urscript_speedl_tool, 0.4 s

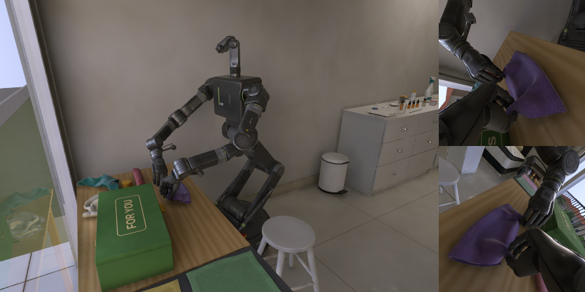R -314 675 1244, -8 100 -5, 45 -1 -89, 2, tips 17 44 121, 21 63 126, 4 59 125, -13 55 122, -28 57 109. L -249 675 1106, -27 96 -12, 42 0 -91, 4, tips 15 -41 122, 20 -61 126, 4 -59 124, -13 -54 122, -28 -56 110. Base. Camera 1419, -1 35 94, 100 1 0

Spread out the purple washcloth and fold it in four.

speedl(in_tool([0.004, 0.001, -0.014, 0.00, 0.00, 0.00]), a=5) # right
rq_move(255) # right
set_thumb([0.000, 0.004, 0.000]) # right
set_index([-0.001, -0.003, -0.002]) # right
set_middle([0.001, -0.004, -0.002]) # right
set_ring([0.000, -0.003, 0.000]) # right
set_little([0.002, -0.004, 0.000]) # right
speedl(in_tool([0.002, 0.001, -0.016, 0.00, 0.00, 0.00]), a=5) # left
rq_move(255) # left
set_thumb([0.001, -0.004, 0.000]) # left
set_index([0.000, 0.003, 0.001]) # left
set_middle([0.001, 0.005, 0.000]) # left
set_ring([0.000, 0.003, 0.000]) # left
set_little([0.000, 0.003, 0.000]) # left
set_base([0.000, 0.000, 0.000])
